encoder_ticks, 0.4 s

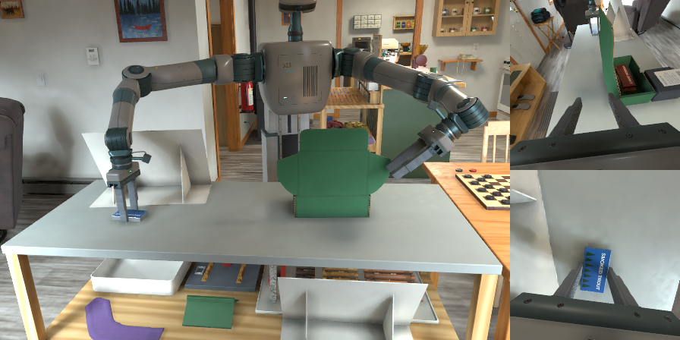R joints 88 78 -115 76 -84 64 -69, 496 -700 835, 0 0 -100, 92 -40 0, 57. L joints 80 22 -80 41 129 -85 90, 759 102 997, -18 -74 -64, -97 24 0, 64. Torso joints 742. Base. Camera 1819 -483 1401, -94 15 -32, 17 98 -4
3054,2932,739,2918,1095,2777,1261,57,2955,2300,1143,2516,3517,1086,3076,64,742,0,0,2048

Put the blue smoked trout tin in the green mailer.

3099,2956,764,2946,1075,2844,1272,43,2955,2301,1143,2518,3517,1087,3076,64,742,0,0,2048
